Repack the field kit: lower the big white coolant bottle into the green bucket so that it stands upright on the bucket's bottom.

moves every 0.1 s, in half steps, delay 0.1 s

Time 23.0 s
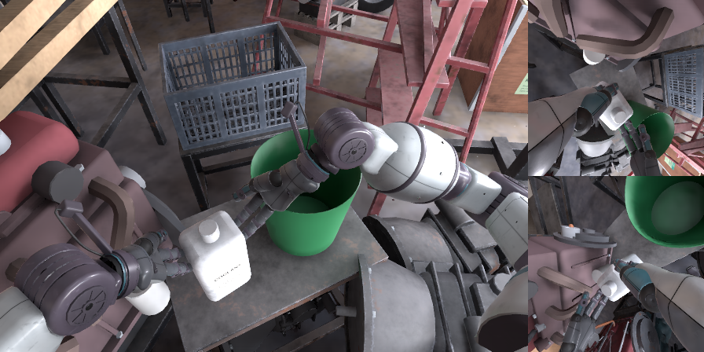C552 R479630331422508438486594530036t572628592i537677620m506691624e623661356 L468631327577524559535407492036t572372592i538323619m507308623e384589191

R482368480489492528500 L541374521517520479500m501528524
R488372482487492527500m505470525e444500521 L549376522517520479500m501528524
R496374490489492528500e455498516 L557378529516520476500i500518516m500528524
R504378500488492530500i504486513e470496512 L566382539516522476500
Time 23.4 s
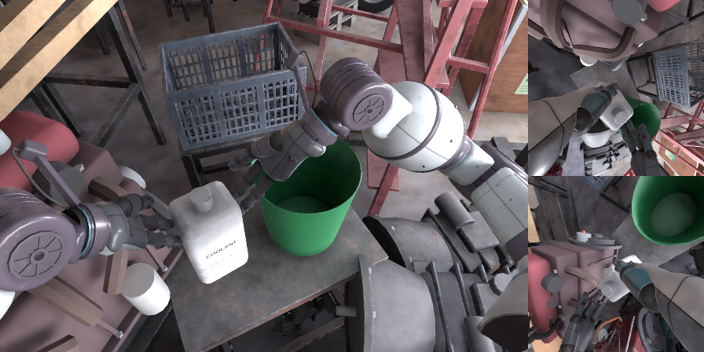C552 R480607333419508442488594531035t572628592i537677620m506690625e614649366 L468607329580525555536407491035t572372592i538324621m506309624e385579194

R518384514490492530500m506470525e490496504 L578390553516522476500
R530400527490492530500m506469525e506506496 L591406562516520476500i500517515m501528524
R540416540490492530500e526518484 L602422573517520474500
R547436549490492530500e538530474 L609440582517518474500i500517515m501529524
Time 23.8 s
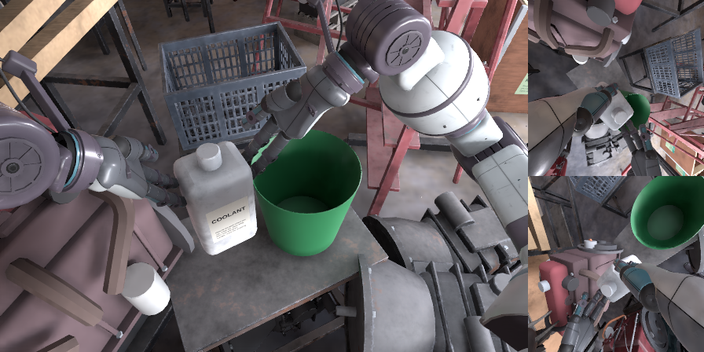C552 R488586340416509447490594531035t572628592i538677620m506690625e615637373 L476587337583525549535407489035t572372592i538324621m506310624e387569208

R551456557i504487513m505469525e546544465 L615462591515518474500i500516514m501529525
R554474560492490531500e547556458 L618480592
R553488562e544566453 L618492592515514474500
R553500562e534572451 L618502592m501530525
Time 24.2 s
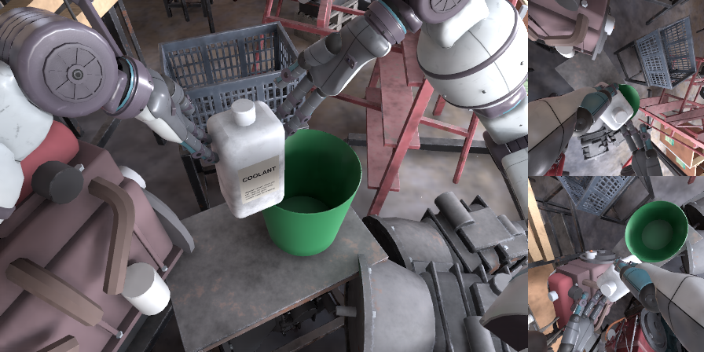C552 R503579356414508450491594531035t572628592i538677620m506690625e629632370 L491579353586525545534407487035t572372592i537323620m506309624e393561231

R550504563i504487512m505468526e523576453 L615504591i500516515m501530526
R547508562e510578459 L613508588m501531526
R540508557e497578464 L607510583
R528506548e485574473 L596506573i501516515m502532527
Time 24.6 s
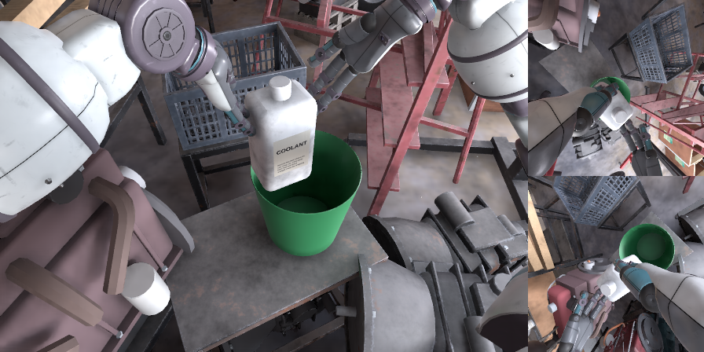C552 R519581373414508450491594532035t572628592i538677620m506690625e642633363 L506582371586525544534407487036t572372592i537323620m506309624e402558251

R513502531493488529500e476570480 L581500556
R499498513 L567498537m502533527
R487492495 L551494523i501515514
Rm505468526 L543490511
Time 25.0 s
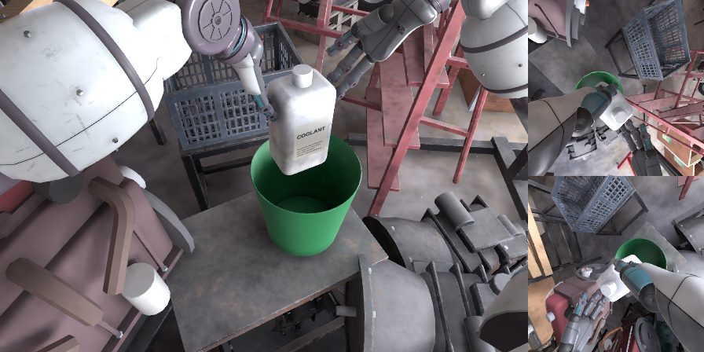C552 R528584385414509450491595531035t572628592i538677620m506690625e646635360 L516585383586525544534407487036t572372592i537323620m506309624e410557264

Lm502534527
R472488478 Lm502534528
Ri504488512
Li501514514
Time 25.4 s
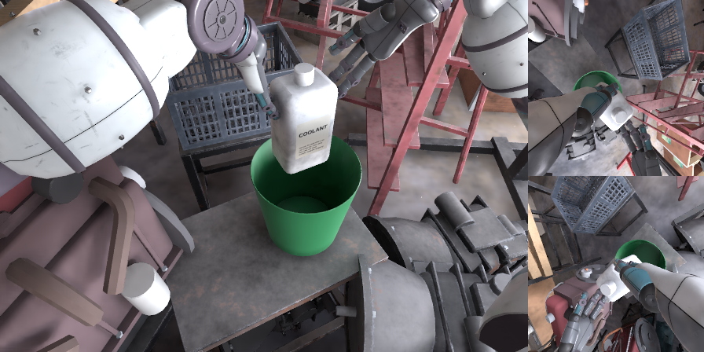C552 R529584385414509450492595532035t572628592i538677620m506690625e646635359 L516585384586525545534407487035t572372592i538323620m506309624e411557265

R472494478 L540494503m502534528
R472504478 L540504503i501514513
R472522478 L540522503m502535528
R472544478493488529500 L539544505i500514513
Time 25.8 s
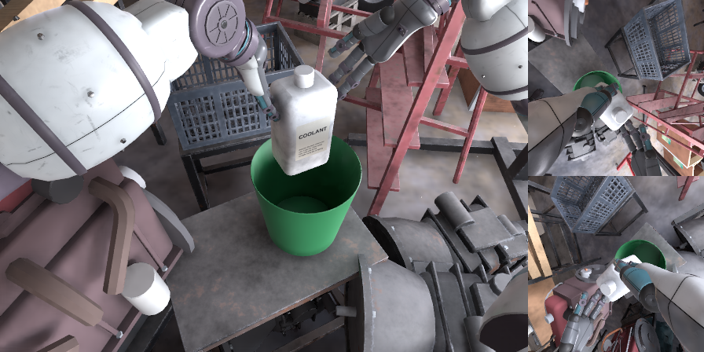C552 R529586386414509450491595532036t572628592i538677619m506690625e647635359 L516586384586525545534407487035t572372592i538323620m506309624e411558265

R468566477493490527500 L541568506514510475500e484586513
R463584474495494524500e472612452 L543588506513508477500i500513512e485586516
R458592475497498518500e475606449 L543592506513506479500e489586517
R455596471497502514500e479598449 L545598505511506478500i500512512e492590520
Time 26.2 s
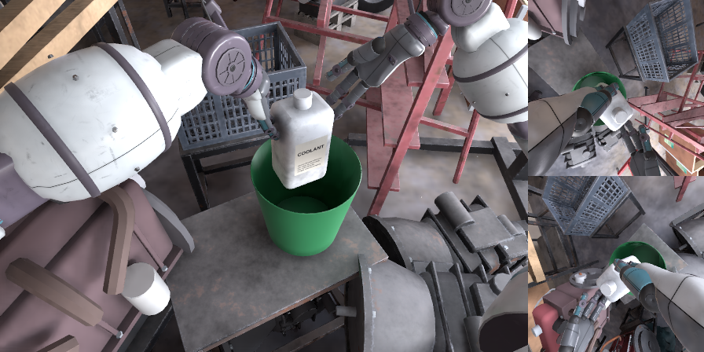C552 R528600386413511452494594533036t572628592i538678619m506690625e649643353 L516601384585526545535407487035t572372592i538324621m506309624e410562266

R453594473499504513500m505468526 L545594507513506479500
R453598473500504511500i503487513 L545596507510504480500m501535528
R452596474499504513500 L545594507509504482500e501584524
R456596476497502512500 L545592507510504480500i499512511e502582522
